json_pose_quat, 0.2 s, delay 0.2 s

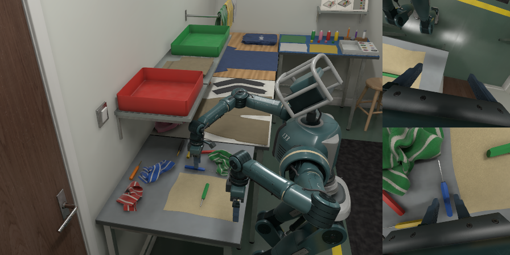R 523 -58 42, 0 0 -100, 3 100 0, 36. L 280 360 181, 0 0 -100, 0 100 0, 110. Base. Camera 207 1336 1095, 21 -84 -51, -97 -22 -3
{"right": {"position": [0.523, -0.058, 0.042], "rotation": [0.002, -0.013, -1.000, 0.000], "gripper": 0.036}, "left": {"position": [0.280, 0.360, 0.181], "rotation": [0.000, 0.000, -1.000, 0.000], "gripper": 0.110}, "base": [0.000, 0.000, 0.000]}

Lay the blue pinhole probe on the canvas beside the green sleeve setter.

{"right": {"position": [0.536, -0.060, 0.025], "rotation": [-0.001, -0.031, -1.000, -0.001]}}
